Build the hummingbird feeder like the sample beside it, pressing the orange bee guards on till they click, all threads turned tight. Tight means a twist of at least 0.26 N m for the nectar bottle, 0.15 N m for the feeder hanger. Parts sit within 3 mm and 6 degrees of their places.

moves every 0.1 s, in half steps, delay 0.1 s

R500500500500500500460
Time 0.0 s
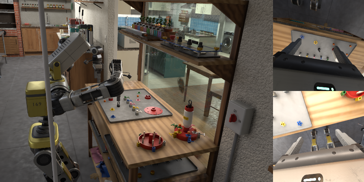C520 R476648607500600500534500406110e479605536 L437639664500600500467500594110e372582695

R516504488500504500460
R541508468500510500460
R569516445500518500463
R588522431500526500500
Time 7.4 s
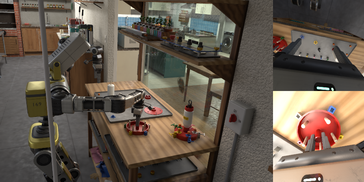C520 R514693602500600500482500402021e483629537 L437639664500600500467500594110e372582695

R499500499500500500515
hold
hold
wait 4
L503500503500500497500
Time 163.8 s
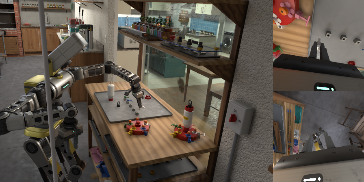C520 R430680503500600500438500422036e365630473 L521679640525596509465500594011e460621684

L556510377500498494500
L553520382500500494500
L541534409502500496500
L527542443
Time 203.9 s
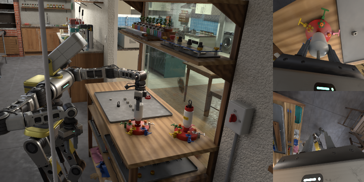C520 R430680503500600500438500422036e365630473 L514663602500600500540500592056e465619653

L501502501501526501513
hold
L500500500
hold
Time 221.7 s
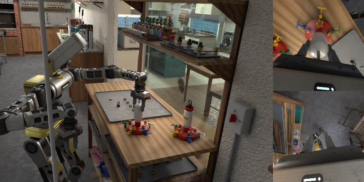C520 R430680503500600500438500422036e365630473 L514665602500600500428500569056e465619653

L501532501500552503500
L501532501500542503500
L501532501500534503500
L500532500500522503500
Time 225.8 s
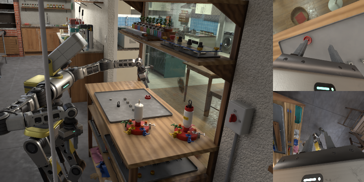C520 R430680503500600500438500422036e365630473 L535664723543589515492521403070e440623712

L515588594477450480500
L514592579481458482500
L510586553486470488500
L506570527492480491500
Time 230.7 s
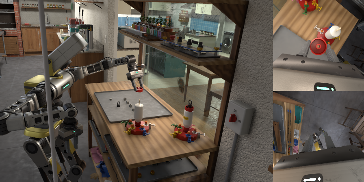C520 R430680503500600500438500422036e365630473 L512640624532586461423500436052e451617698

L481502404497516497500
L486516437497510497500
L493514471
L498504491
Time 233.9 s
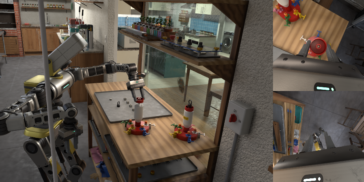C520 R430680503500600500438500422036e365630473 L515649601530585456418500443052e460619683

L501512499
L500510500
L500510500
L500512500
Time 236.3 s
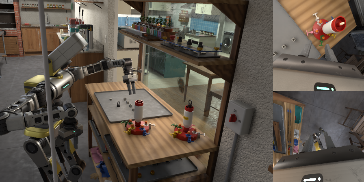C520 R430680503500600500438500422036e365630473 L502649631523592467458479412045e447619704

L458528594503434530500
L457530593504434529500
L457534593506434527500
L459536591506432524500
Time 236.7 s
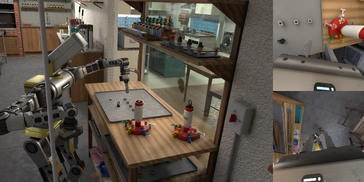C520 R430680503500600500438500422036e365630473 L491656654514597479516477404045e434622717

L457540593509432522500
L457546596510432520500
L457556598512432519500
L458570594512434516500
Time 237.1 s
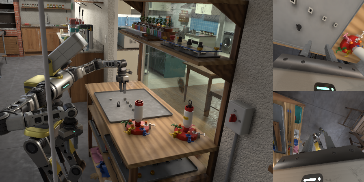C520 R430680503500600500438500422036e365630473 L482665674507599490563489423045e422626725

L463578585511442512500
L473576557510458508500
L486564529507474505500
L495538510
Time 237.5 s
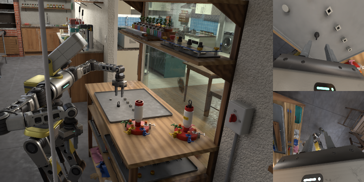C520 R430680503500600500438500422036e365630473 L476681689501600499588499452045e414629728

hold
L500500500500500500500
hold
hold
L500500500
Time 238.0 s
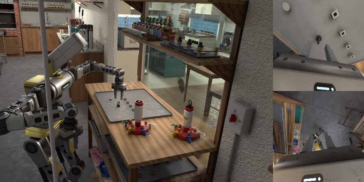C520 R430680503500600500438500422036e365630473 L475684690500600500589500454045e414629728

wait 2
L501518499500502500500
L501536499500504500500
L501544499
L500542500
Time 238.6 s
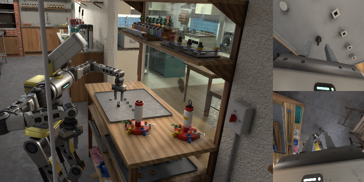C520 R430680503500600500438500422036e365630473 L476689690500600500588500453045e414630728

L500532500
L500520500
L500508500
hold
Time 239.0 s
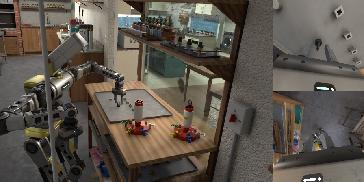C520 R430680503500600500438500422036e365630473 L476695690500600500588500453045e415631728

hold
L500500500500500500460
L500500500500500500460
L500500500500500500467
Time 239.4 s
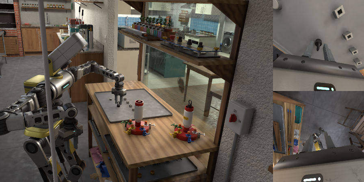C520 R430680503500600500438500422036e365630473 L476695690500600500588500453005e415631728

hold
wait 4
L502468496500498500500
L505432487500496500500
Re501500499 L514406468500492500500e525480491
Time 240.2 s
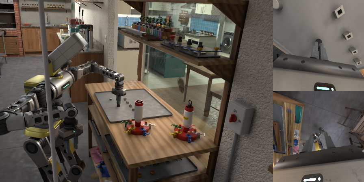C520 R430680503500600500438500422036e365630473 L476691689500600500589500454005e415630728

L522398447500488500500e549474480
L532400428500486500500e567468469
L537412415500484500500
L540422407500482500500
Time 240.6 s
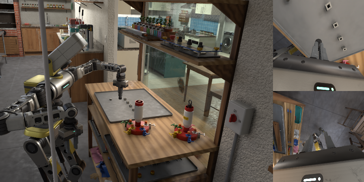C520 R430680503500600500438500422036e365630473 L481670677501600500592499462005e428623721

L542430403500482500500
L543434399500482500500
L545440395500480500500
L546444393500480500500
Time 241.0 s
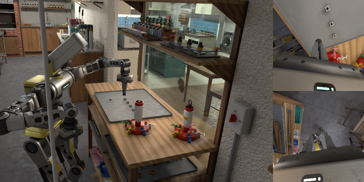C520 R430680503500600500438500422036e365630473 L490655656500600500597500475005e445615706

L546448393499480499500
L547452390499480499500
L547456388499482499500e544458387
L548462386499482499500e532448377
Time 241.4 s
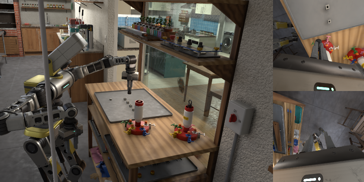C520 R430680503500600500438500422036e365630473 L500644633500600500599500490005e457607683

L548464389500484497500
L545472397500488497500
L543480407499490499500
L537492421500492500500
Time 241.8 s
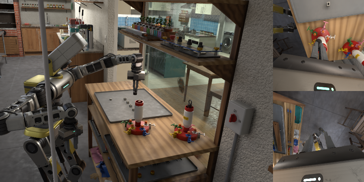C520 R430680503500600500438500422036e365630473 L509637609500600500600500501005e460602655

L527508438500494500500
L518518460
L511512485500498497500
hold
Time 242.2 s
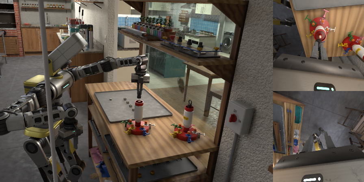C520 R430680503500600500438500422036e365630473 L514638598500600500600500505005e459604640

hold
hold
hold
L500500500
hold
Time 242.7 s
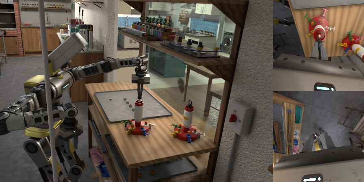C520 R430680503500600500438500422036e365630473 L514638598501600500600499505005e459604640

hold
L501502507
L501504516
L499504520
L498504518
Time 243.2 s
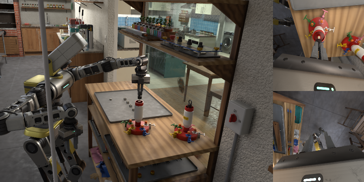C520 R430680503500600500438500422036e365630473 L514639600501600500600499505005e459604642

L499506511
L501506504
L500504500
hold
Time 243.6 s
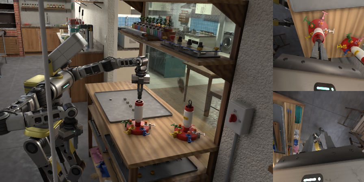C520 R430680503500600500438500422036e365630473 L514640602501600500600499505005e460604646

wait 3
L500502500
L500504500
L500508500
L500512500
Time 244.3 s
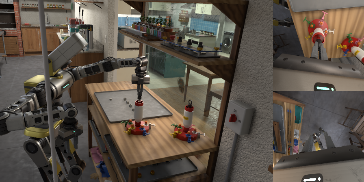C520 R430680503500600500438500422036e365630473 L514641602501600500600499505005e460604647

L500512500
L500508500
L500504500
L500502500
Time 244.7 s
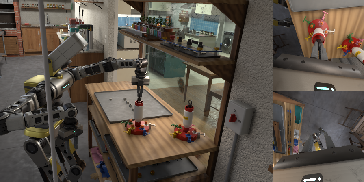C520 R430680503500600500438500422036e365630473 L514642602501600500600499505005e461605648

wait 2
L500506500
L500512500500508500500
L500512500500548500500
L500512500500592500500
L500512500500614500500
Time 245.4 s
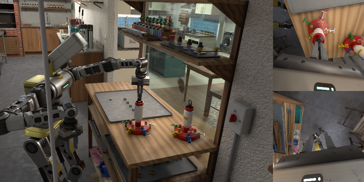C520 R430680503500600500438500422036e365630473 L514642602501600499598499482005e461605648

L500512500500618500500
L500512500499618501500
L501512499499620501500
L503512500500620500500
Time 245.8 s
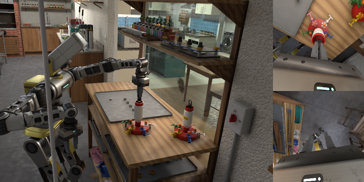C520 R430680503500600500438500422036e365630473 L514642602500600499551499414005e461606647

L503512500500620500500
L503512500499618501500
L503512500499618501500
L503512500500620500500
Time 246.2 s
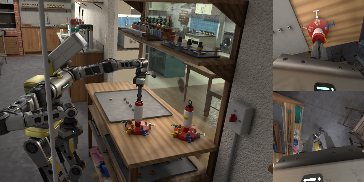C520 R430680503500600500438500422036e365630473 L514643602500600499468499405005e461607647

L503512500501620501500
L503512500501618501500
L501512501499618501500
L501512501500620503500
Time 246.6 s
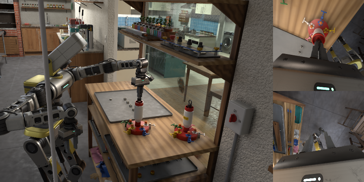C520 R430680503500600500438500422036e365630473 L514643602500600500411500454005e461607646

L503512500501620501500
L503512500500618500500
L503512500501618501500
L503512500501620501500
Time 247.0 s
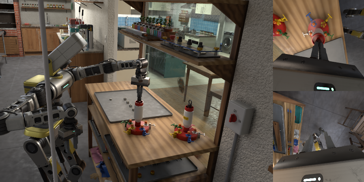C520 R430680503500600500438500422036e365630473 L514643602500600500407500537005e461608647

L501512501501620501500
L500512500501618501500
L501512501500618500500
L501512501500620500500
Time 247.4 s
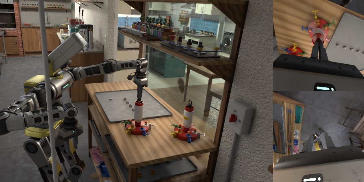C520 R430680503500600500438500422036e365630473 L514643602501600500478500598005e462608648

L501512501501612501500
L500508500501570501500
L500502500500528500540
L500502500500506500540
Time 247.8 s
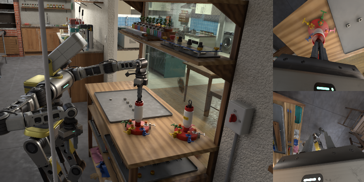C520 R430680503500600500438500422036e365630473 L514643602501600500540500592005e462609648

L500500500500500500533
hold
hold
hold
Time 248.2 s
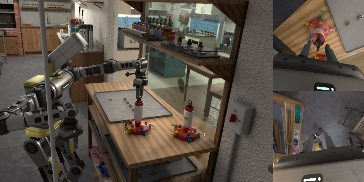C520 R430680503500600500438500422036e365630473 L514643602501600500541500591047e462609648

L503500500500454500500
L503500500500406500500
L500500500500386500500
L500500500500386500500
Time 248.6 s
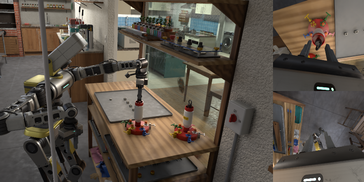C520 R430680503500600500438500422036e365630473 L514643602501600500488500599047e462608647

L500500500500386500500
L500500500500384500500
L500500500500384500500
L500500500500384500500
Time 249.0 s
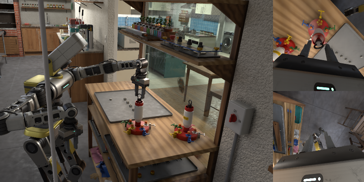C520 R430680503500600500438500422036e365630473 L514643602500600500424500565047e462608647

L500502500500386500500
L500502500500386500500
L500500500500384500500
L500500500500384500500
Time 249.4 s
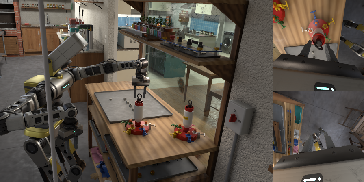C520 R430680503500600500438500422036e365630473 L514643602500600500403500476047e461608647

L500500500500384500500
L500500500500390500500
L500500500500414500500
L500500500500442500460
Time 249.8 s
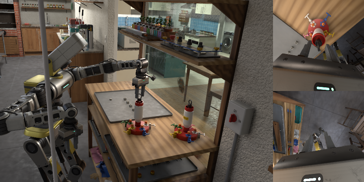C520 R430680503500600500438500422036e365630473 L514643602500600500447500415047e461608647

L500500500500470500460
L500500500500490500471
hold
L500502500500508500500
